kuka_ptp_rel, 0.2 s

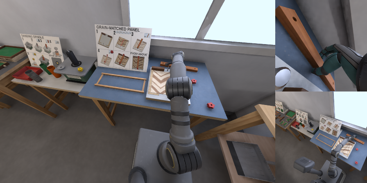R joints -21 45 -33 67 -6 27 12, 695 -46 879, 14 -35 -93, 98 -11 19, 44, tips 13 10 105, 20 67 105, 5 67 105. Torso joints 408. Base. Camera 13 172 1371, 58 11 -80, 18 -98 0

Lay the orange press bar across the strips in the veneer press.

PTP_REL {A1 0.07, A2 0.02, A3 0.04, A4 -0.02, A5 0.01, A6 -0.03, A7 -0.04}
GRIP(36.3)
SET_thumb({thumb_x 0.1, thumb_y 3.1, thumb_z 0.0})
SET_index({index_x 0.0, index_y -3.3, index_z 0.0})
SET_middle({middle_x 0.0, middle_y -3.2, middle_z 0.0})
